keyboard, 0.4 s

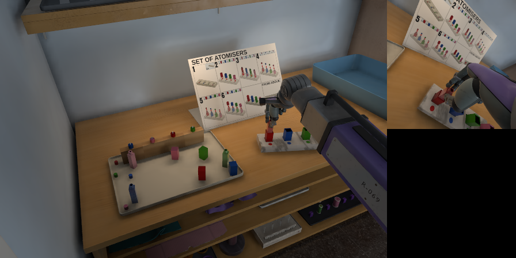R 252 559 822, -3 100 3, -2 -4 100, 13, tips 15 33 121, 23 62 122, 6 62 123, -8 29 64, -16 31 56. Base. Camera 1466, -3 57 82, 100 5 0

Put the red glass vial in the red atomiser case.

> f10 x13 thumb 1 0 0
